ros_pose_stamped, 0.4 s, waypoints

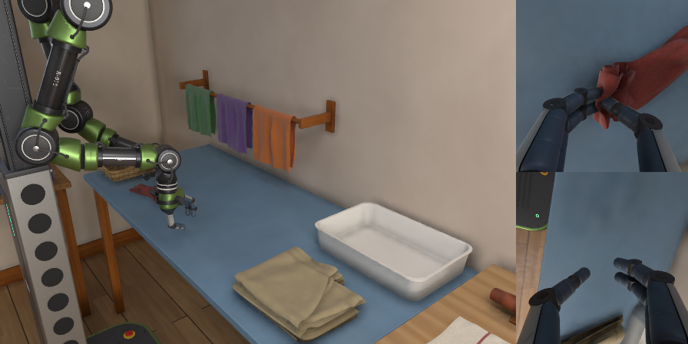R 283 -244 121, 48 20 -85, 78 34 52, 34, tips 0 -26 146, 12 25 146, -12 25 146. L 387 128 37, 9 23 -97, 35 90 25, 0, tips 0 7 141, 12 -9 144, -12 -9 144. Base. Camera -291 -1441 811, 54 75 -38, 80 -59 -3
right_pose: {position: {x: 0.2829, y: -0.2437, z: 0.1215}, orientation: {x: 0.530, y: 0.804, z: 0.223, w: 0.151}}
right_gripper: {position: 0.0336}
right_thumb: {thumb_x: 0.0000, thumb_y: -0.0258, thumb_z: 0.1458}
right_index: {index_x: 0.0115, index_y: 0.0247, index_z: 0.1465}
right_middle: {middle_x: -0.0115, middle_y: 0.0251, middle_z: 0.1464}
left_pose: {position: {x: 0.3871, y: 0.1278, z: 0.0369}, orientation: {x: 0.182, y: 0.975, z: 0.123, w: 0.024}}
left_gripper: {position: 0.0000}
left_thumb: {thumb_x: 0.0000, thumb_y: 0.0065, thumb_z: 0.1413}
left_index: {index_x: 0.0115, index_y: -0.0086, index_z: 0.1441}
left_middle: {middle_x: -0.0115, middle_y: -0.0087, middle_z: 0.1444}
base: {forward: 0.0000, left: 0.0000, turn_left: 0.000}

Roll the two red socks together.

right_pose: {position: {x: 0.2828, y: -0.2435, z: 0.1216}, orientation: {x: 0.530, y: 0.804, z: 0.223, w: 0.152}}
right_gripper: {position: 0.0341}
right_thumb: {thumb_x: 0.0000, thumb_y: -0.0259, thumb_z: 0.1461}
right_index: {index_x: 0.0115, index_y: 0.0249, index_z: 0.1465}
right_middle: {middle_x: -0.0115, middle_y: 0.0249, middle_z: 0.1464}
left_pose: {position: {x: 0.3912, y: 0.1442, z: 0.0556}, orientation: {x: 0.143, y: 0.989, z: -0.041, w: -0.004}}
left_thumb: {thumb_x: 0.0000, thumb_y: -0.0121, thumb_z: 0.1306}
left_index: {index_x: 0.0115, index_y: 0.0073, index_z: 0.1365}
left_middle: {middle_x: -0.0115, middle_y: 0.0072, middle_z: 0.1367}
base: {forward: -0.0001, left: -0.0001, turn_left: 0.000}
